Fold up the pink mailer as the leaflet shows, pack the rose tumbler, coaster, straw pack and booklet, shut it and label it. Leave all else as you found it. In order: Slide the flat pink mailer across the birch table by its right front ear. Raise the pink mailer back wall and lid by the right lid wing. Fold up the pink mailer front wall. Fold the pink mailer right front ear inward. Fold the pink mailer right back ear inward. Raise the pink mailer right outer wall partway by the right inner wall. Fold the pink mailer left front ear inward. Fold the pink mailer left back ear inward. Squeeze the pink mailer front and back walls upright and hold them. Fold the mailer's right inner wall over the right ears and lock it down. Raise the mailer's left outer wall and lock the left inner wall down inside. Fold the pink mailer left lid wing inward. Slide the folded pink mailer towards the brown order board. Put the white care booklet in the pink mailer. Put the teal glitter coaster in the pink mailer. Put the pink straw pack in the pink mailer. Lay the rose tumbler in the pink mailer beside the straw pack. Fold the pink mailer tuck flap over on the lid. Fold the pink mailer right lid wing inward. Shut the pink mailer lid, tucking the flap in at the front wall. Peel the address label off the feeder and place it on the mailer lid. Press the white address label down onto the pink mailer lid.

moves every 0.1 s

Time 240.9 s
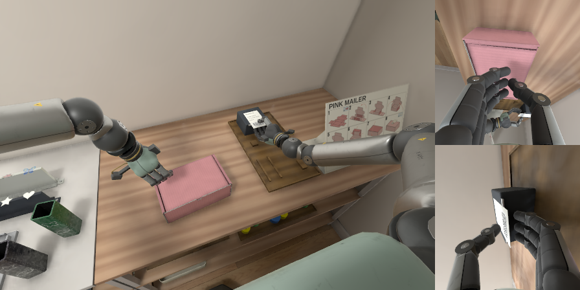C549 R553660414469534589511594468023t500479645i523520647m500520647r477520647e610579310 L457640335531594514458500591000t500509646i523496646m500495648r477497647e386544274 E480548

L500499498t500496498i500502500m500503499r500501500
R500498499t500502500i500498500m500498500r500497500 Li500501500
Rt500505500i500495500m500495500r500495500 Lr500499500
Ri500495500m500495500r500495500 Lm500504498
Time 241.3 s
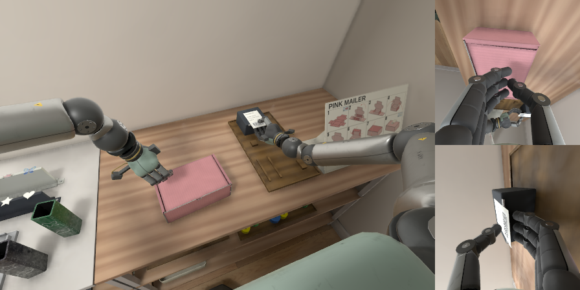C549 R553660414469534589511594468018t500481645i523517647m500517647r477517647e610579310 L457640335531594514458500591000t500508645i523498646m500494648r477498646e386544274 E480548

Rt500505500i500495500m500495500r500494500
Rt500505500i500495500m500495500r500494500
Rt500505500i500495500m500495500r500494500
Rt500505500i500495500m500494500r500494500
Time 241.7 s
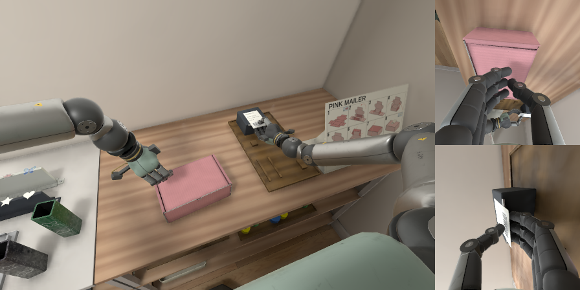C549 R553659414469534589511594468007t500487645i523512647m500511647r477510647e610579310 L457640335531594514458500591000t500508645i523498646m500494647r477498646e386544274 E480548

Rt500505500i500495500m500494500r500494500 Lm500503499
Rt500505500i500495500m500494500r500494500
Rt500505500i500495500
Rt500503500i500498500m500499500r500499500
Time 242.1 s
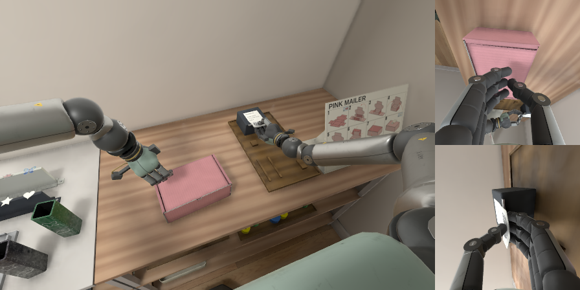C549 R553659414469534589511594468000t500491645i523506647m500507648r477504647e610579310 L457640335531594514458500591000t500508645i523498646m500494647r477498646e386544274 E480548

Rt500503499i500499499m500497499r500498499
Rt500505497i500498498m500495497r500497498
Rt500507496i500497498m500494497r500496498
hold
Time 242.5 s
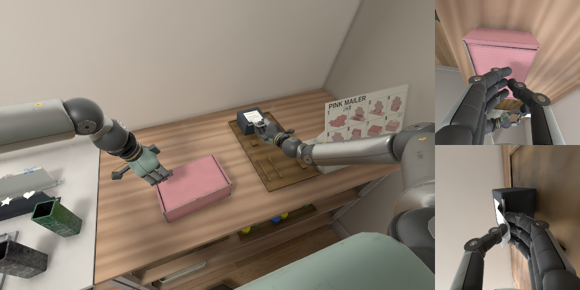C549 R553659414469534589511594468000t500492644i523504645m500507647r477502645e610579310 L457640335531594514458500591000t500508645i523498646m500494647r477498646e386544274 E480548

Rt500507497i500498499m500493497r500497499
hold
Lt500498499
R500498497i500499500m500492497
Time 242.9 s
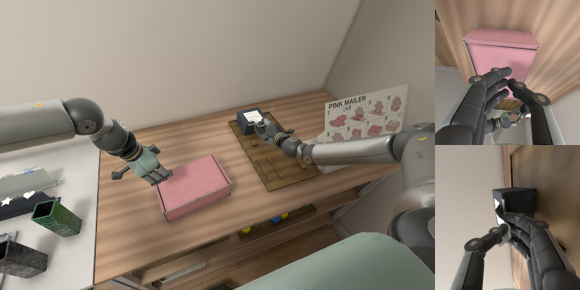C549 R553659414469534589511594468000t500493644i523503645m500507647r477500645e610579310 L457640335531594514458500591000t500508645i523498646m500494647r477498646e386544274 E480548

R501492495
R502485491
R502481487
R501480485
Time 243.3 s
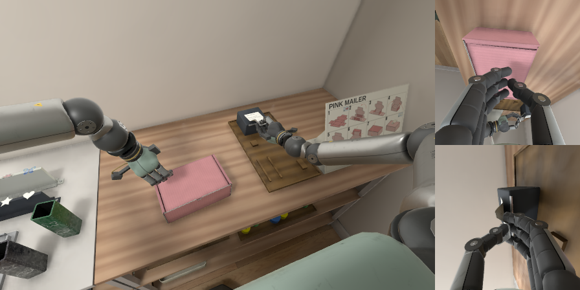C549 R554654411469534589511594468000t500494644i523502645m500507648r477499645e614576307 L457640335531594514458500591000t500509645i523498646m500494647r477498646e386544274 E480548

R499478483t500505498m500491496
R497477480
R496476478
R496478480
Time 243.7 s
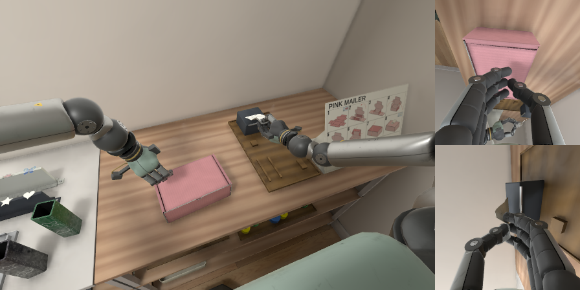C549 R553644402469534589511594468000t500494644i523502645m500507647r477499645e621570302 L457640335531594514458500591000t500509645i523498646m500494647r477498646e386544274 E480548

R498487488
R499495495
R499499499
hold
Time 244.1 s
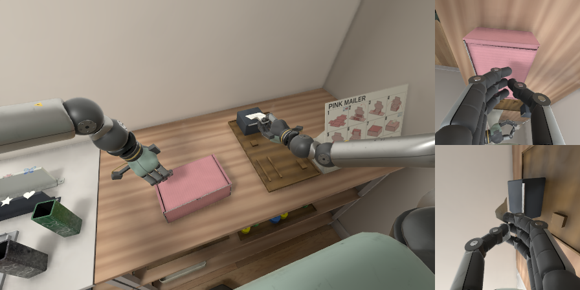C549 R553642401469534589511594468000t500494644i523502645m500507647r477499645e623569300 L457640335531594514458500591000t500509645i523498646m500494647r477498646e386544274 E480548

R495499497
R478495488498499499500
R460492480497498498500e492498510
R452491477497497498500e488500514
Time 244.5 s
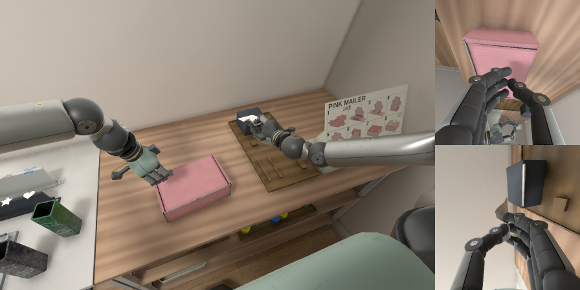C549 R541641396468537587513593465000t500494644i523502645m500507647r477499645e621569302 L457640335531594514458500591000t500509645i523498646m500494647r477498646e385544274 E480548

R451492477497497498500e486503515
R451492478496497499500e484502517
R453492478496497499500
R453492477496497498500 Lt500497499m500504499
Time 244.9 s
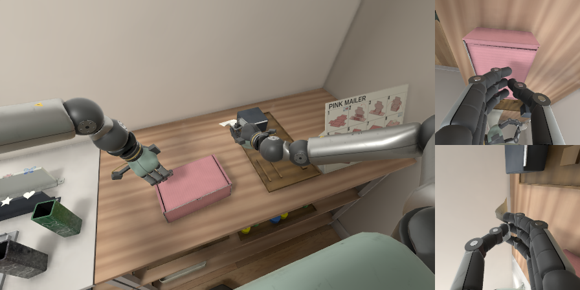C549 R520637386465543583517590461000t500494644i523502645m500507647r477499645e615569308 L457640335531594514458500591000t500508645i523498646m500494647r477498646e386544274 E480548

R457493479497497498500
R474495487
hold
hold
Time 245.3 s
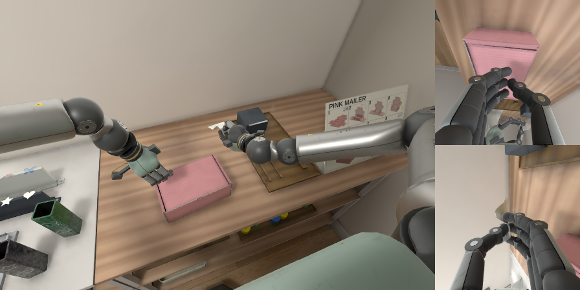C549 R511636382464545582519589459000t500494644i523502645m500507647r477499645e611571313 L458640335531594514458500591000t500509645i523498646m500494648r477498646e386544274 E480548

Lm500503498
Rt500504498m500490495
hold
R500499498
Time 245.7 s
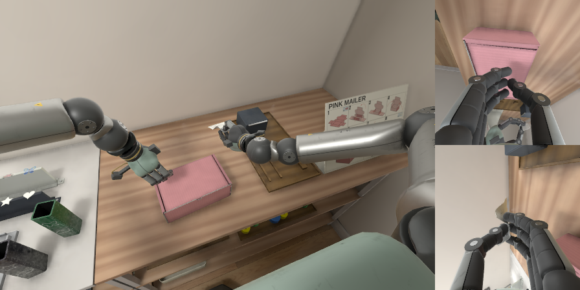C549 R511636382464545582519589459000t500493644i523502645m500507647r477499645e610571313 L457640335531594514458500591000t500508645i523498646m500494647r477498646e386544274 E480548

hold
hold
hold
Lt500498499 B496500494
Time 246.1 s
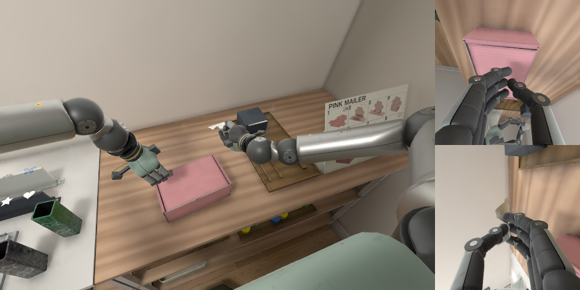C549 R511636382464545582519589459000t500493644i523502645m500507647r477499645e610570313 L458640335531594514458500591000t500508645i523498646m500494647r477498646e386544274 E480548

B486502480
B477503465
B474504461
B480503472
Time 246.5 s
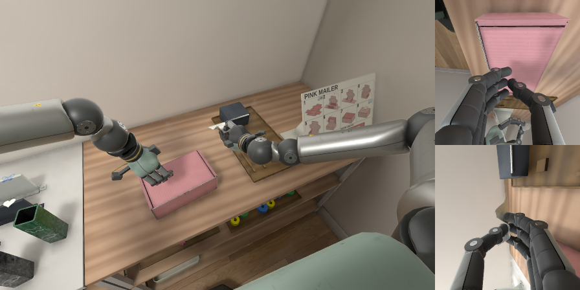C549 R511636382463545582519589459000t500493644i523502645m500507647r477499645e609570315 L458639334531594515458500591000t500508645i523498646m500494647r477498646e384544274 E480548

hold
hold
hold
hold
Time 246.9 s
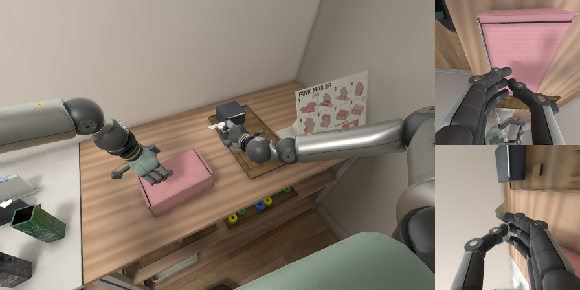C549 R511637382464545581519589459000t500493644i523502645m500507647r477499645e611570312 L457640335531594514458501591000t500508645i523498646m500494647r477498646e387544273 E480548

hold
hold
hold
hold
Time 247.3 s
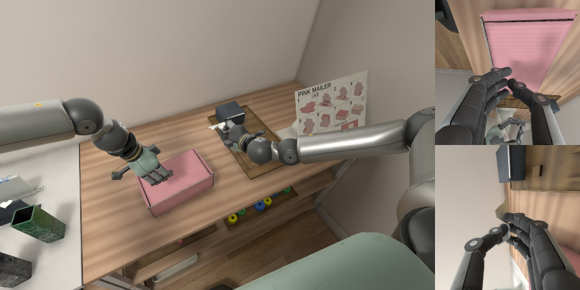C549 R511636382463545582519589459000t500493644i523502645m500507647r477499645e610570313 L457639335531594515458500591000t500508645i523498646m500494647r477498646e385544275 E480548

Rt500503499m500489495
hold
R494499493
R479498476500498500500
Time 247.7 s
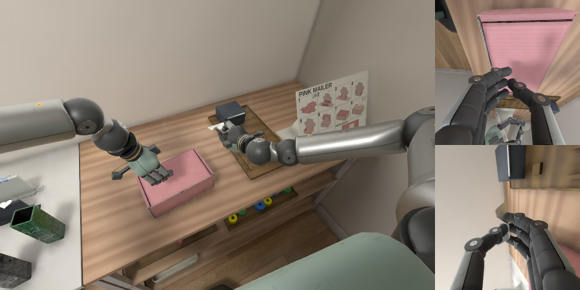C549 R509636380463545581519589459000t500493644i523502645m500506647r477499645e610571312 L458640335531594514458500591000t500508645i523498646m500494647r477498646e386544274 E480548

R465499462499497499500
R459500457498497499500
R458501458499497499500e467513518
R458501458499496499500e463511519
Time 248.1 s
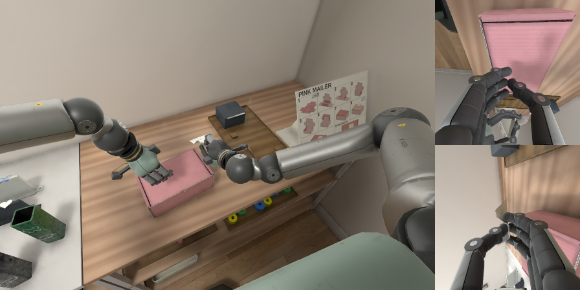C549 R491637363460548578522588458000t500493644i523502645m500506647r477499645e600576319 L457640335531594514458500591000t500508645i523498646m500494647r477498646e386544275 E480548

R459500459499496499500
R459500457499497500500
R462502459499497500500
R471508467499497499500e451497515
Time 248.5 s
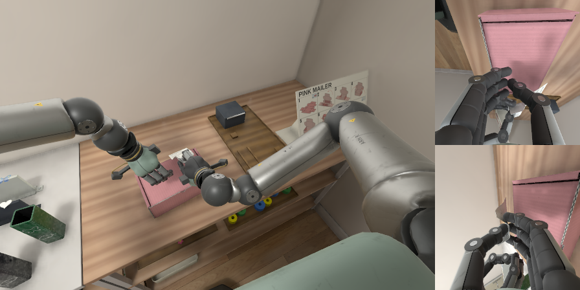C549 R474638346456550575525587457000t500493644i523502645m500506647r477499645e578578328 L458640335531594514458500591000t500508645i523498646m500494647r477498646e386544274 E480548

R483514476499498499500 L498499501
R494517486497500499500 L493500510498498501500m500503499
R500518491495500498500 L488502518496497502500
R505517493493500496500 L488503521495496503500
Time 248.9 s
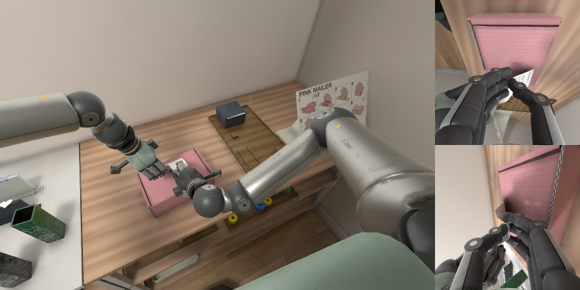C549 R471645340457555572528584453000t500493644i523502645m500506647r477499645e572583329 L454640341529595511455503589000t500508645i523498646m500494647r477497646e389544276 E480548

R504515494492500495500e539554464 L488502520495496503500
R504512496492500495500e530553460 L489501517496497502500
R501508497493499495500e518551458 L489501514497498501500
R502508498494499496500 L490502511498498501500
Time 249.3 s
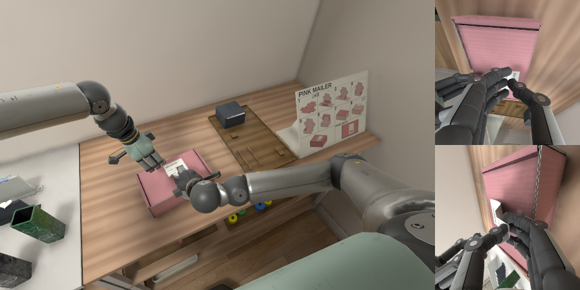C549 R472651339461566564534575443000t500493644i523502645m500506647r477499645e583605312 L449642348526596507451507587000t500508645i523498646m500494647r477497646e395544281 E480548

R502505499496500498500 L493501506
R501501500 L497500501500499501500
hold
L501499499
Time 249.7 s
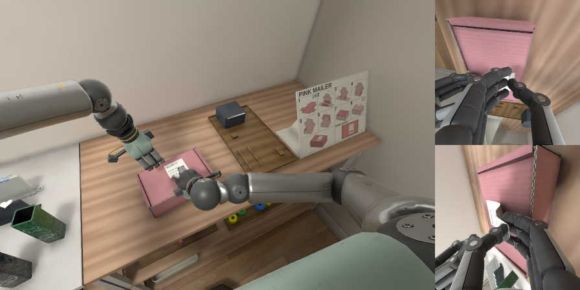C549 R472652339462568563535573442000t500493644i523502645m500506647r477499645e585612306 L448642350525597507450507586000t500508645i523498646m500494647r477497646e396545282 E480548

Lt500497499m500504499
hold
L501499499
hold
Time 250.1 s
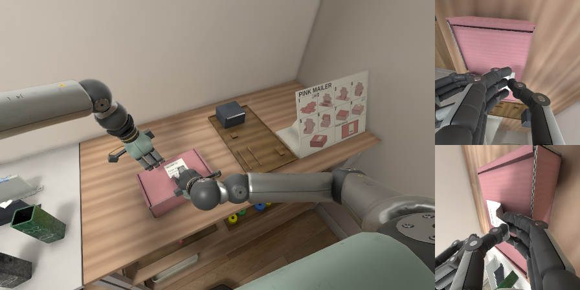C549 R472652339462568563535573442000t500493644i523502645m500506647r477499645e585612306 L448642350525597507450507586000t500508645i523498646m500494648r477497646e396545282 E480548

hold
L501499498
Lt500498498
hold
L507501503497500503500
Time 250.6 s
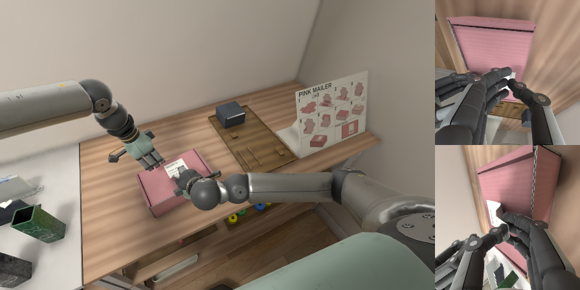C549 R472652339462568563535573442000t500493644i523502645m500506647r477499645e584612306 L448642349524597507450507586000t500509645i523498646m500494647r477497646e396545282 E480548

L520506510493500508500
R501500499500500500500 L530510515491501511500
L533513516490501512500t500497499
L527514512492500510500
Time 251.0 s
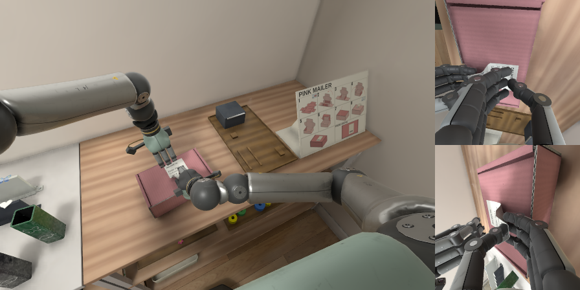C549 R472652339462568563535573442000t500493644i523502645m500506647r477499645e584612306 L458646355510599494449510586000t500509644i523498646m500494647r477497646e423547294 E480548

L517516506
L505518501
L499517498500500500500
L499512498
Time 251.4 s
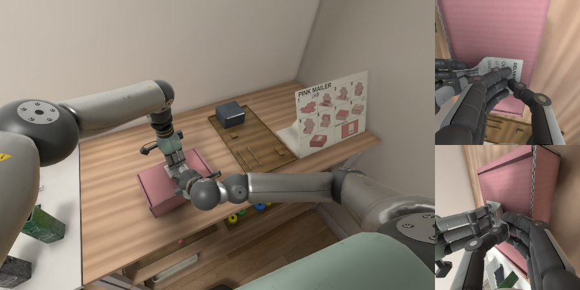C549 R472652339462568563535573442000t500493644i523502645m500506647r477499645e584612306 L462653357506599491449511585000t500508644i523498646m500494647r477497646e436554296 E480548

Lt500494498i500502499m500506497r500502499
Lt500484492i500508496m500512494r500508496
L500506497500500500500t500474484i500513493m500518491r500514493
Lt500474483i500512493m500519491
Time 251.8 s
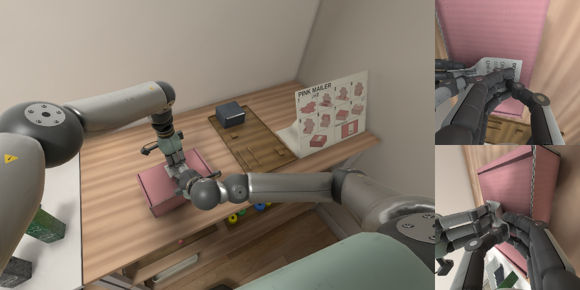C549 R472652339462568563535573442000t500493644i523502645m500506647r477499645e584612306 L462654357505599491448510585000t500504642i523505643m500493646r477504642e436554297 E480548

Li500507496
Rt500502499m500494497
Rt500501500m500499500 Lt500478485r500501500
Rt500499500i500501500m500501500r500501500
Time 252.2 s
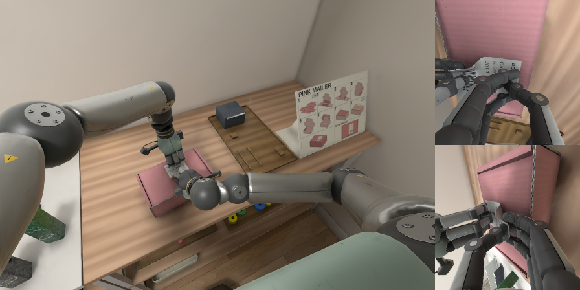C549 R472652339462568563535573442000t500493644i523502645m500507647r477499645e584612306 L462654358505599491448510585000t500501641i523512639m500492647r477511639e436554297 E480548

hold
Rt500498500i500502500m500501500r500502500
Rt500498500i500502500m500501500r500502500 Lt500480485i500499500m500521491
Rt500495500i500505500m500505499r500505500 Lt500484489i500497502m500518493r500498501
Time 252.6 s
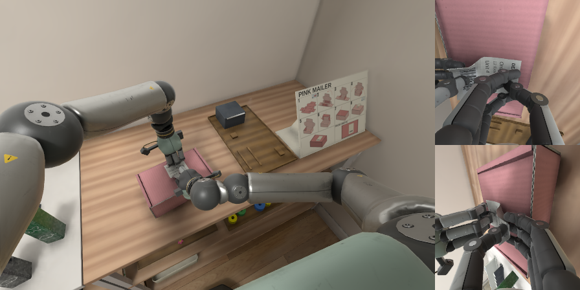C549 R472652339462568563535573442000t500491644i523504645m500508647r477501645e584612306 L462654358505599491448510585000t500501641i523512639m500491647r477511639e436554297 E480548

Rt500492500i500509501m500509499r500512501 Lt500490493i500494504m500514495r500495503
Ri500509502m500510499r500512502 Lt500496496i500492505m500510497r500492504
Rm500508499 Lt500502499i500491505m500506499r500491505
Ri500504501m500507500r500505501 Lt500506501i500491504m500502500r500490504
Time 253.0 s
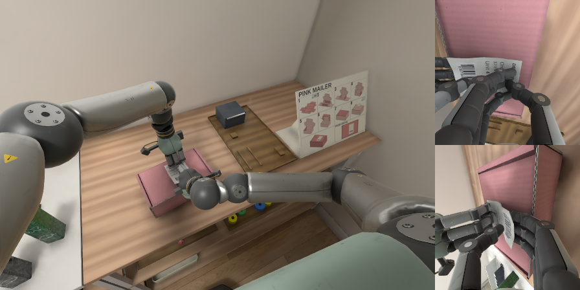C549 R472652340462568563535573442012t500484644i523512646m500514646r477512646e584612306 L462654357505599491448511585000t500505642i523504643m500493646r477504643e436554296 E480548

Lt500505501m500501501r500493503
R501500497t500500501 Lt500499499i500497501m500503500r500497501
R500499498i500501500m500506501 Lt500487493i500505497m500510496r500506497
R499498499 Lt500476486i500511494m500516493r500512494
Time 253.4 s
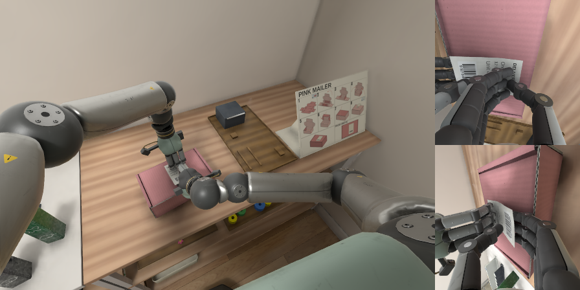C549 R472651340462568563535573442014t500483645i523515647m500515646r477515647e584613306 L463654357506599491448511585000t500507641i523501644m500494646r477500645e436554297 E480548

R499497499499500499500 Lt500475485i500511494m500517493r500512494
R497496497498500498500m500503501 Lm500518492r500507496
R497496495496499497500 Lt500480487i500503499
R501497494494500497500m500500501
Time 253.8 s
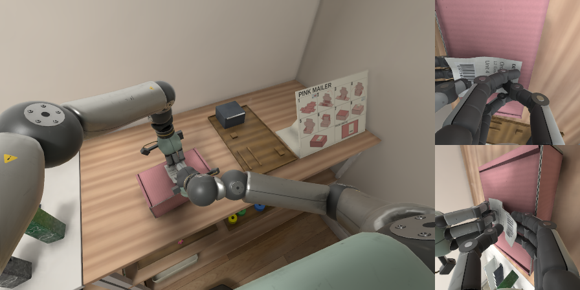C549 R471650339463570561537571440018t500483645i523515647m500519647r477515647e580623296 L462654357505599491448511585000t500500639i523511639m500491647r477511639e436554296 E480548

R505499493494501496500m500499500 Lm500521491
R507499493496501497500m500499500 Lt500482488m500522491
R506498493498500498500m500498500 Lt500487492i500497502m500520493r500498502
R505498494m500497500 Lt500493495i500494503m500516495r500495503
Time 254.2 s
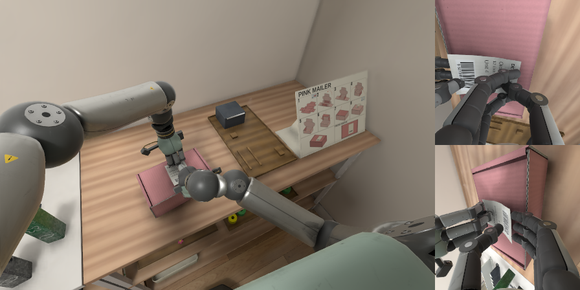C549 R474650337466576555540564435016t500483645i523515647m500518647r477515647e572634279 L462654358506599491448511585000t500499639i523511639m500490647r477511639e436554297 E480548

R504499493 Lt500498498i500492504m500512497r500492504
R503500494m500498499 Lt500504501i500491505m500508499r500491505
Lt500508503i500491505m500505500r500490505
Li500494503m500504500
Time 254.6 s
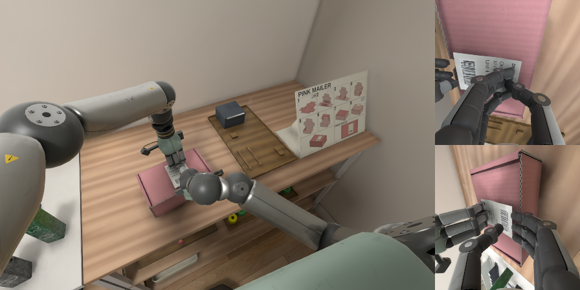C549 R475649335467576555540564435013t500483645i523515647m500515647r477515647e574634279 L462654357506599491448511585000t500505641i523502645m500491647r477501645e436554297 E480548

Lr500496501
Lt500499499i500499500m500505499r500500499
Lt500487493i500506497m500511496r500507497
R501499499 Lt500477485i500511493m500518492r500513493
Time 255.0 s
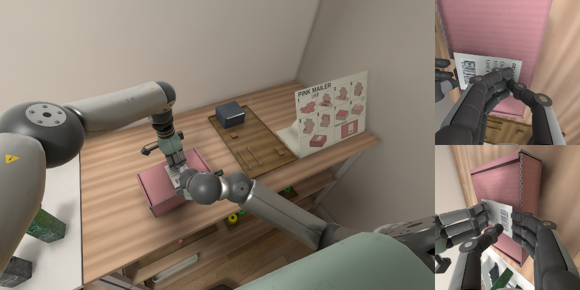C549 R475650335467577555540564435013t500483645i523515647m500515646r477515647e573634279 L463654357506599491449511585000t500505641i523501645m500492647r477500645e437554297 E480548

R511500497 Lt500477484i500512493m500519491r500512493
R523502495501500501500 Lt500480487i500507496r500508496
R530503494 Lt500483489i500502499m500521491r500502499
R530503494502500501500 Lt500484490
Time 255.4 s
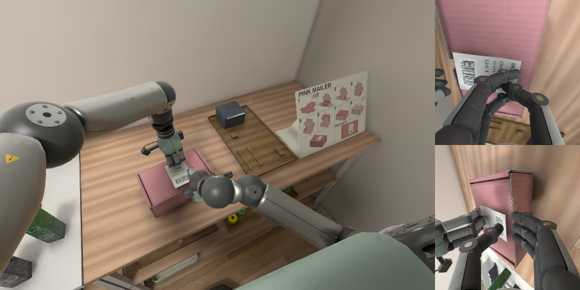C549 R484650333466576556539565435013t500483645i523515647m500515646r477515647e583632275 L462654357506599491448511585000t500498638i523511639m500490647r477511639e437554297 E480548

R525509494
R520516497501500500500 Lt500486491i500499501m500521492r500499501
R511525499 Lt500491495i500496503m500517494r500496503
R503530502 Lt500497498i500493504m500514496r500494504
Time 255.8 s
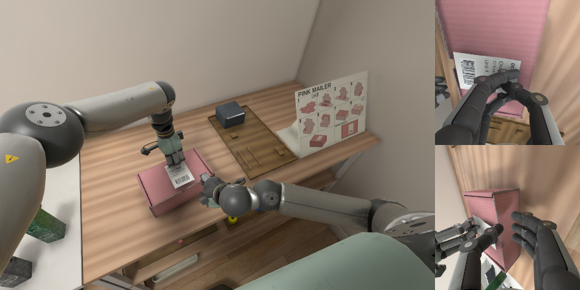C549 R492657332466574557539567436013t500483645i523515647m500515646r477515647e601615290 L462654358505599491448511585000t500498639i523510640m500490647r477510640e436554297 E480548

R497526506500500500500 L501504495t500502500i500492504m500510497r500492504
R494518507 L503504492t500508502i500491504m500506499r500491504
R495509504 L506504487501500501500t500508502i500492503m500503500r500492503
L510504481502500501500m500501501
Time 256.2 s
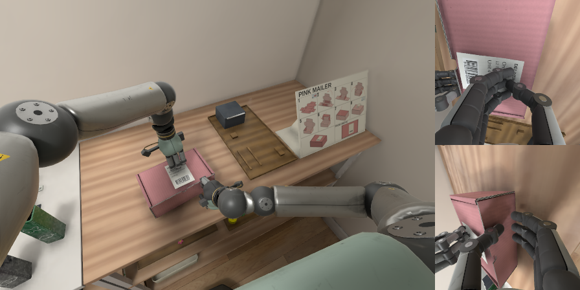C549 R491665335465574557539567436012t500485645i523515647m500515646r477515647e600612295 L464654355505600492448510585000t500506641i523500644m500494646r477501645e434553296 E480548

R499500499t500498500 L512503478503500501500t500504501m500499501
Rt500497500 L511503479503500501500i500499501
L512503479503500502500
L512503478502500502500
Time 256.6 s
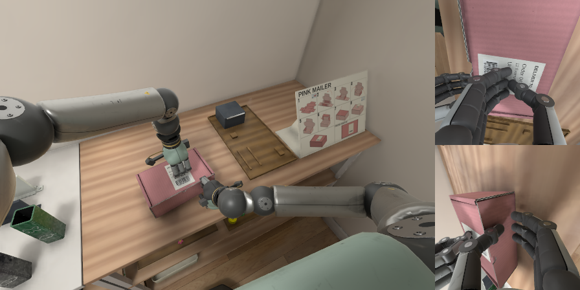C549 R491665335466574557539567436012t500485644i523515647m500515646r477515647e600612295 L468654347502600497448504585000t500510642i523498645m500496646r477498645e426551295 E480548

Rt500496501 L511502479502500501500t500501500e495497498
L510502480503500501500
Rt500496502 L506501486
Rt500496502 L502501493
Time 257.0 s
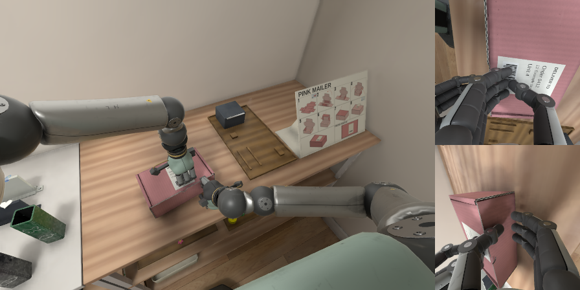C549 R491665335466575557539567436012t500484644i523515647m500515646r477515647e600612295 L472655341500600500448500585000t500510642i523499646m500496646r477498645e423549295 E480548

Rt500496502
Lt500496499i500501500m500499501r500502500
Rt500495502 L500501498t500500501i500499500m500497501r500500501
hold
L500500498r500499500
R503499497 L500494498m500498501
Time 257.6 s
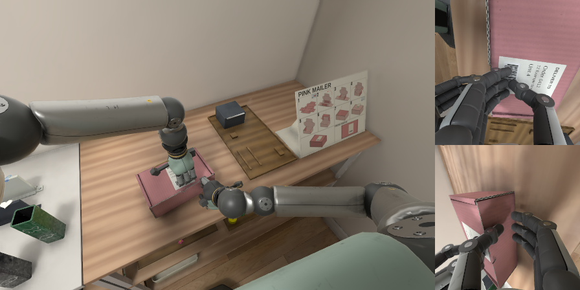C549 R491665335465574557539567436013t500484645i523515647m500515646r477515647e600612295 L472654340500600500448500586000t500511642i523498646m500494646r477498646e424549295 E480548

R508497496t500493501i500501500m500501500r500501500 L499487499t500490495i500505498m500503499r500504498
R513494497t500492500i500505500m500505500r500505500 L498482500t500479489i500511495m500512495r500510495
R515491500i500508500m500508500r500508500 L498481499t500476485i500513493m500515493r500513493
R517490507t500493499i500510500m500511500r500510500 L493482495501500499500t500490493i500500499m500505497r500500499
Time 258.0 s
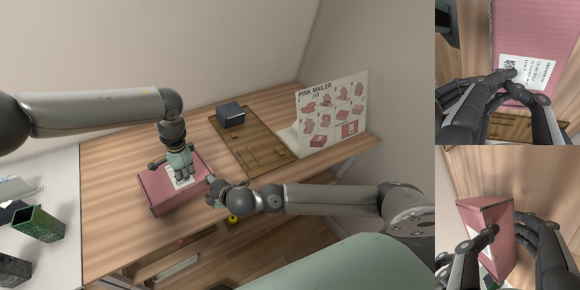C549 R497662335465574557539567436027t500476646i523520647m500520646r477520647e605609293 L472647340501600500448500586000t500500638i523508640m500492647r477508641e422545294 E480548

R518488513t500492499i500511500m500512500r500511500 L485484489501500498500t500518503i500480504m500485501r500481504
R519488516t500490499i500512500m500512500r500512500 L476487484502500497500t500540506i500457506m500474501r500457506
R518487516t500489500i500512500m500512500r500512500e510490499 L471490480503500496500m500469501
R518487516t500490500i500509500m500509500r500509500 L469491478503500495500t500529503m500478500
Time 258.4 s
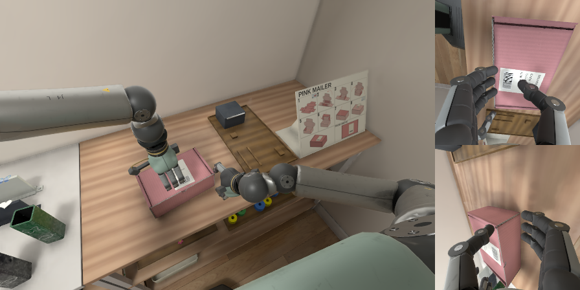C549 R506657342465574557539567436051t500465645i523534647m500534646r477534647e611604291 L461642334506600504448500586048t500532644i523471647m500466649r477471647e407542288 E480548

R518487516 L469491477502500495500t500515501i500487500m500489499r500487500
R518486517r500503500 L470492477502500496500t500507501m500497499e462494474
R519487517 L470492478503500496500t500502500m500500499
R519487517i500501500 L469492478503500496500
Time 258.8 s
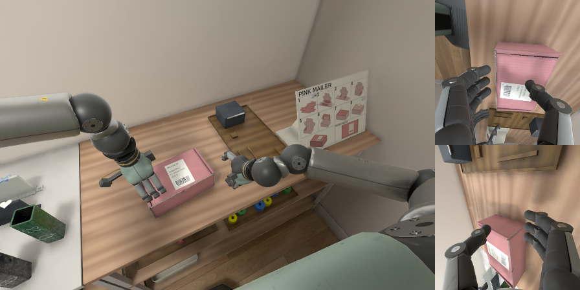C549 R514651350465574557539567436059t500461645i523537647m500538646r477538647e616596293 L448638325512599508448500585063t500541644i523462647m500460648r477462647e389539276 E480548

R519486517 L469492478503500495500m500501499
R518486516 L469492478502500495500
R518486516 L469492477502500496500t500499501
R519487517 L470492478503500496500
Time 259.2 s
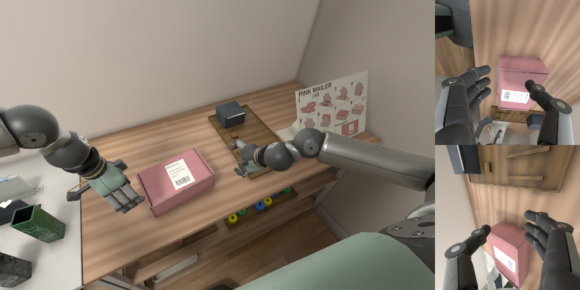C549 R523645358465574557539567437060t500460645i523538647m500538646r477538647e621588293 L435635316519598512448500585062t500541644i523462647m500461647r477462647e373540260 E480548

R519487516 L471492479503500496500m500501500e476500460
R512491510 L481494485t500499500
L494498494500500499500
hold
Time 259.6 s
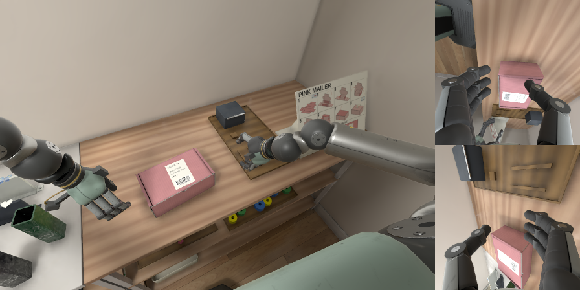C549 R527643362465574557539567437060t500460645i523538647m500538646r477538647e624583293 L428634312522597514448500585061t500540645i523462647m500462647r477462647e366540248 E480548

L500500501
hold
hold
hold
